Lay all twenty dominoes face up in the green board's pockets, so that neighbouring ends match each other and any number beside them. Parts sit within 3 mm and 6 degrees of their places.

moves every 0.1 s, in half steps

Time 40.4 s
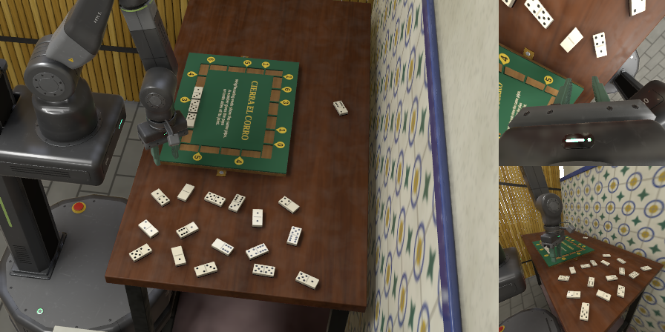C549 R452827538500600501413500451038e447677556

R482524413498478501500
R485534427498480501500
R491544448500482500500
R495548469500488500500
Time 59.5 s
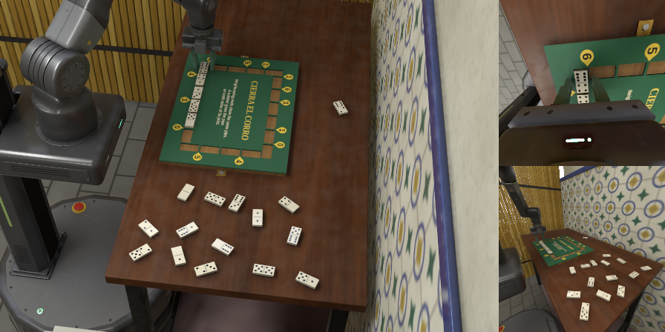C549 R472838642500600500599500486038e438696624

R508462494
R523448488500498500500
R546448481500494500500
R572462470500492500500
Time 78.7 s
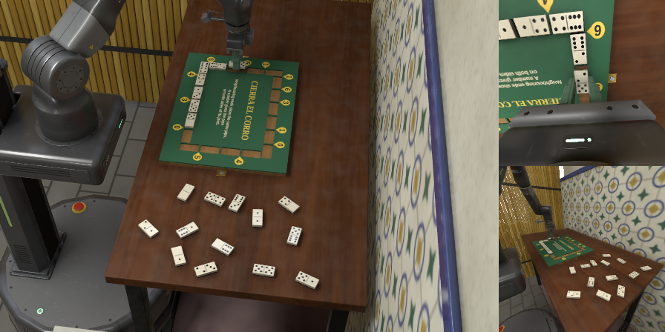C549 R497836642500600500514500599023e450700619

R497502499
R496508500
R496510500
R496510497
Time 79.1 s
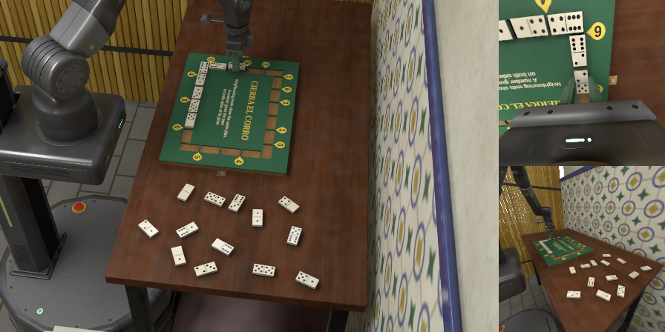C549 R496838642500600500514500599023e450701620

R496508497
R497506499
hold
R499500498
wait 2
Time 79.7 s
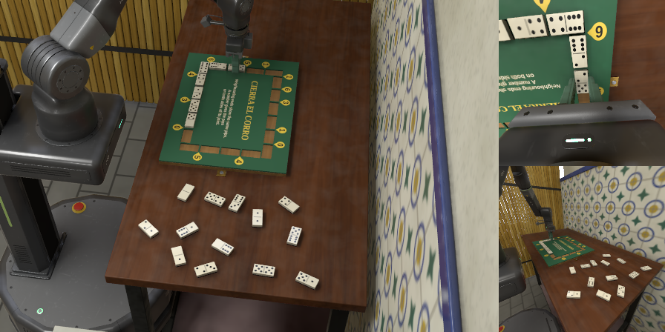C549 R496839642500600500514500599023e451702621

R499498498500500500515
hold
hold
hold
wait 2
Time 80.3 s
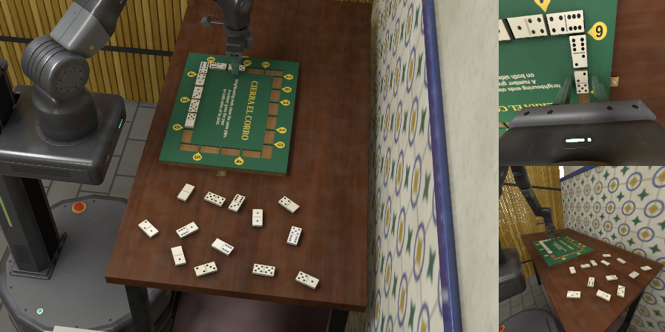C549 R496839642500600500514500599038e451702621

R497496499
R497484499
R500470496500502500500
R503454480500510500500
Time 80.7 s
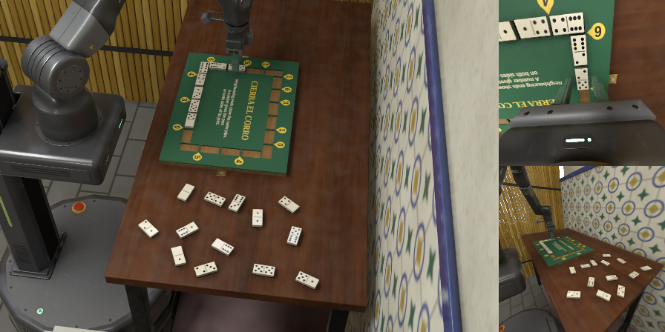C549 R496835642500600500515500599038e450700619

R507446461500520500500
R514454430500534500500
R520468407500546500500
R522480394500554500500
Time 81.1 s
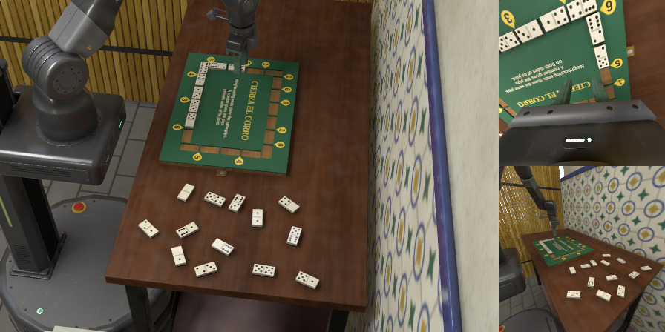C549 R500826625500600500543500590038e450692609

R523490392500558500500
R523496392500558500500
R523498392500558500500
R522498390500558500500
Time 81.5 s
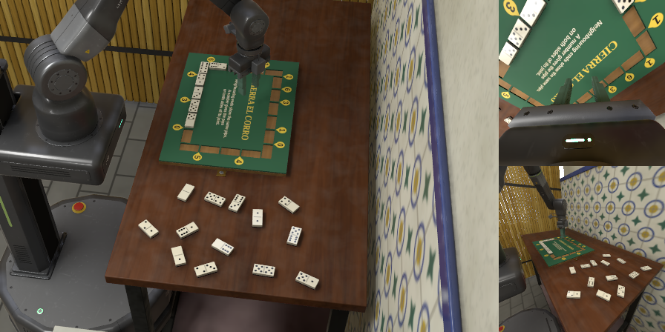C549 R505826601500600501578500563038e455689595

R523498392497558499500
R523498392497558499500
R523498392500558500500
R522498390500560500500
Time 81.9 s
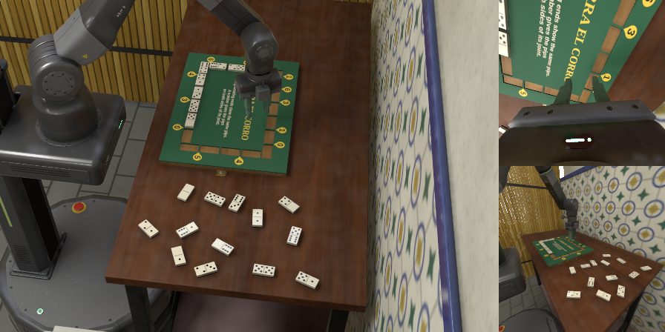C549 R511826577500600501597500523038e460689582

R523498392498560501500
R523498392497558499500
R523500392499558498500
R523500392500558500500
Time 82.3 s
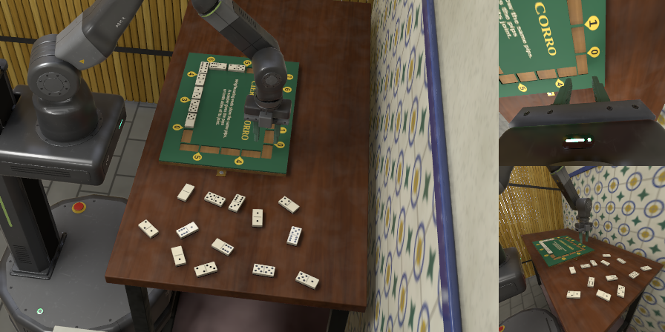C549 R516826553500600500597500477038e464690568

R524498393500558500500
R524498393498558501500
R521498392497558499500
R523500392499558498500
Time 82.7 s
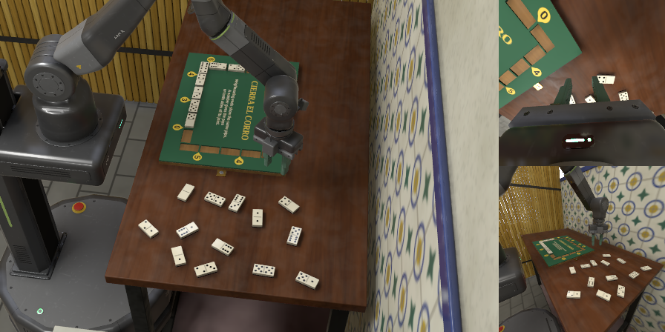C549 R521826529500600500578500437038e468694554

R523498392500558500500
R524500393498558501500
R522498394497558499500
R522498394499558498500
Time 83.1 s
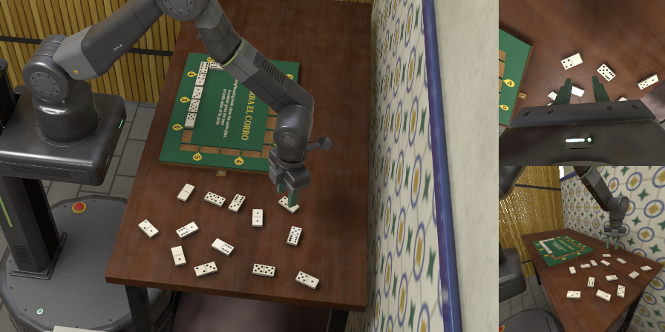C549 R526825506500600500543500410038e471699540

R524498393500558500500
R524500393500558500500
R522500394500558500500
R522504399498558501500
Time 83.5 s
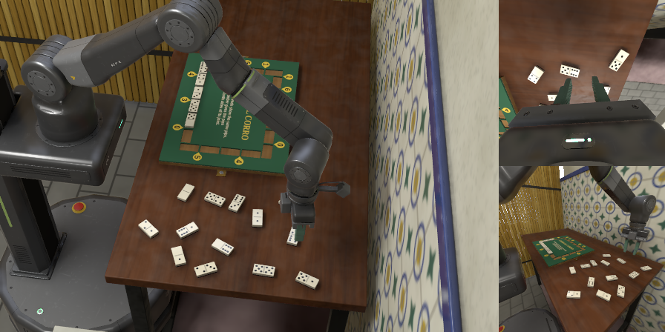C549 R532826482499600501499501400038e473708526

R521512406497558499500
R518524417499556498500
R514532430499550498500
R509542453500538500500
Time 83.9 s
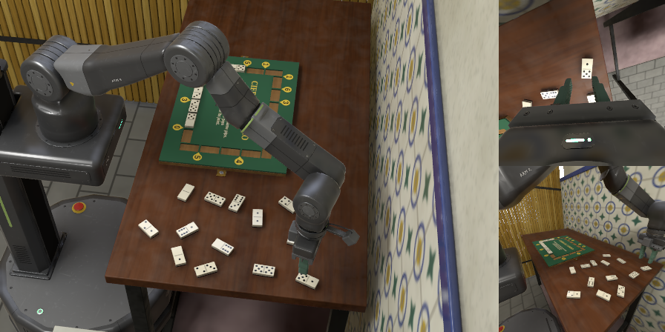C549 R535832464500600500460500408038e476721515

R506546472500526500500
R503542487497514499500
R501532497
R499522503
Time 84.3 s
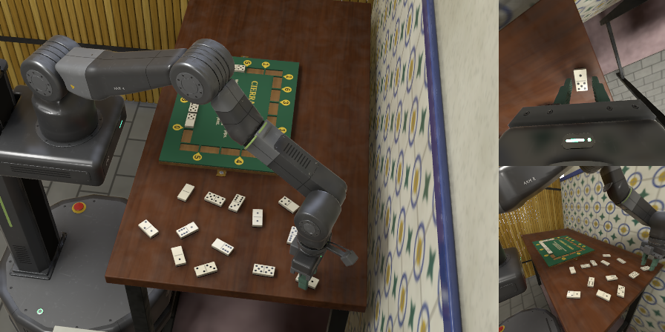C549 R536841461500600500452500412038e479729512

R499514503
R499506503
hold
hold
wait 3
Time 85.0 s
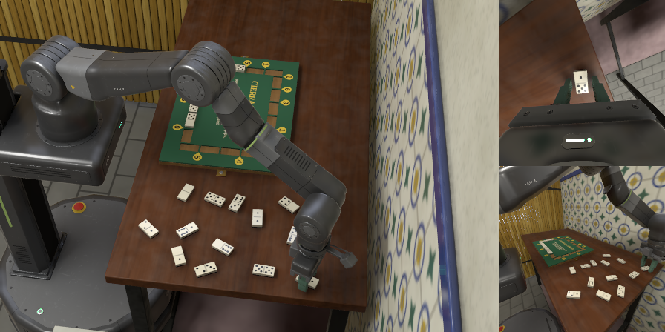C549 R536842462500600500452500412038e479730512

R497496504
hold
R499498503
hold
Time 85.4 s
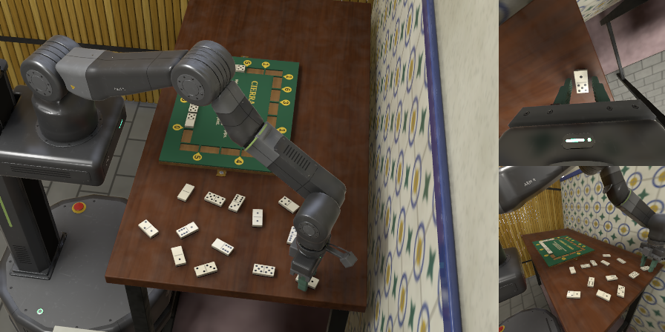C549 R536842462500600500452500412038e479730512

R499498503
R499498503500500500477
hold
hold
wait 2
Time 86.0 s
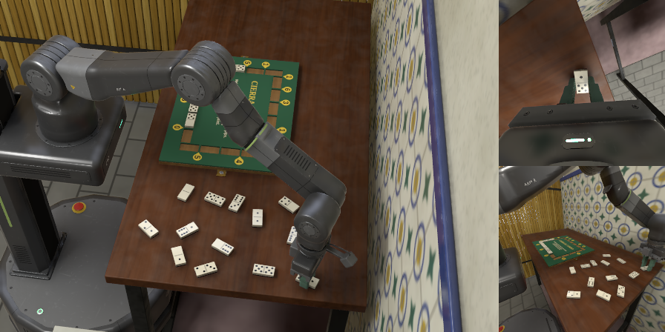C549 R536842462500600500452500412023e479730512

hold
R498494501
R498482501
R497468504
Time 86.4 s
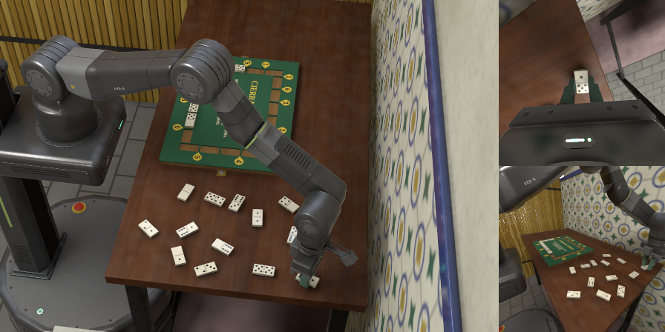C549 R536840462500600500452500412023e479729512

R497450515500498500500
R494438532
R489442562500496500500
R484456587500494500500
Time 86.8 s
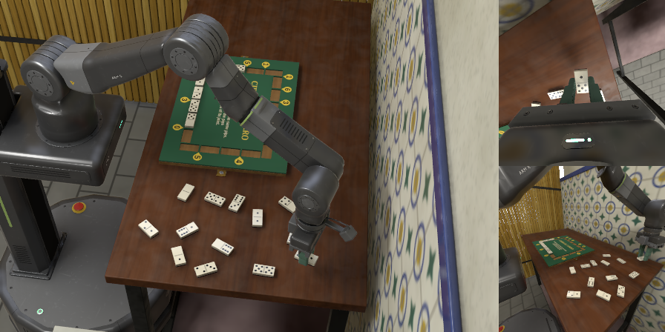C549 R535829471500600500454500411023e476718517

R482470601500494500500
R482482606501496502500
R483492608501494502500
R483496608500494500500
